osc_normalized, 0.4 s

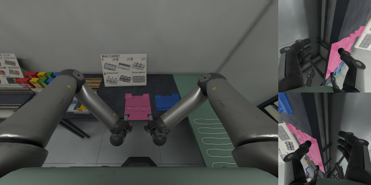R 438 -74 740, 70 14 -70, -71 0 -71, 75, tips 0 -48 145, 23 45 147, 0 45 147, -23 45 147. L 436 84 740, 70 -13 -70, 70 0 71, 75, tips 0 48 145, 23 -45 146, 0 -45 147, -23 -45 147. Base. Head 0 49. Camera 133 0 1433, 66 0 -75, 0 -100 0

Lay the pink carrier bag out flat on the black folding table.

[0.002, 0.003, -0.030, 0.003, -0.009, -0.003, -0.02, 0.000, 0.009, 0.003, 0.000, 0.000, 0.000, 0.000, 0.000, 0.000, 0.000, 0.000, 0.000, -0.005, 0.000, -0.017, 0.000, 0.000, 0.000, -0.18, 0.000, -0.008, -0.002, 0.000, 0.000, 0.000, 0.000, 0.000, 0.000, 0.000, 0.000, 0.000, 0.000, 0.000, 0.000, 0.000, 0.000]
